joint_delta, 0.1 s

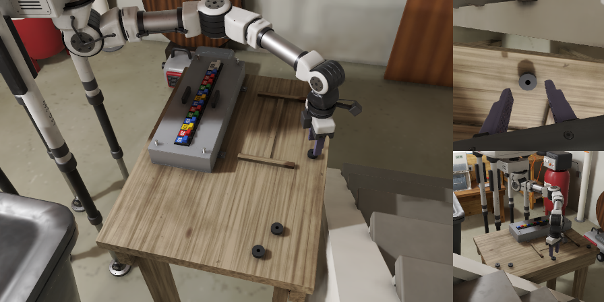R joints -14 93 96 60 85 86 -56, 874 -184 54, 1 0 -100, 17 -98 0, 46. Torso joints 601. Base. Camera 711 -937 856, -7 67 -74, 100 7 -4

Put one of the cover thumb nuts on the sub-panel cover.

R500481512499511480500500 B500500500
